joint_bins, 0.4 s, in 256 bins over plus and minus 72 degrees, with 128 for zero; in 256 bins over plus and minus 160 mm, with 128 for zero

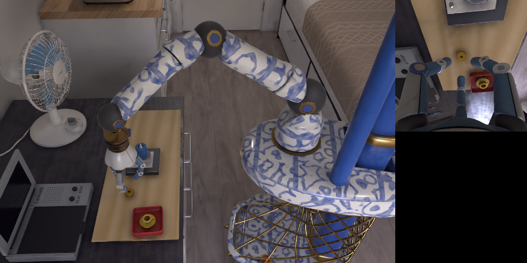R joints -2 54 41 78 -37 61 -109, 561 247 82, 1 0 -100, -93 37 -1, 43, tips 0 -30 146, 26 15 146, -25 15 146. Torso joints 473. Base. Camera 211 856 911, 15 -71 -69, -98 -20 -1

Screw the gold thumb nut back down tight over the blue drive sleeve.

128 129 127 129 127 127 128 77 128 128 128 128 128 128 128 128 128 128 128 128 128
